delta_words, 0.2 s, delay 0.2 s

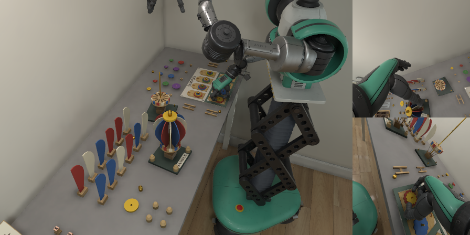R 232 964 1189, 0 100 -6, -93 -2 -38, 21, tips 17 21 107, 17 70 109, 6 45 63, -10 43 56, -22 42 51. L -32 433 1072, 0 100 0, 99 0 -11, 96, tips 15 12 123, 21 -106 124, 4 -106 125, -13 -107 122, -28 -104 102. Base. Camera 975, 0 68 74, 100 0 0

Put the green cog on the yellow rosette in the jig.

R right 0 open 4t500498499i499505499m500499511r500498507l501498506 L right 0 B500500500
